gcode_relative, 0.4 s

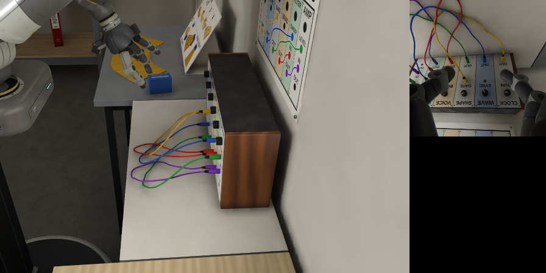R 411 262 239, 50 -6 -87, 11 99 0, 75, tips 0 -50 176, 30 125 157, 0 48 178, -30 125 157. Camera 563 -949 835, 3 82 -57, 100 -2 3

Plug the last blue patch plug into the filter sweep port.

M2
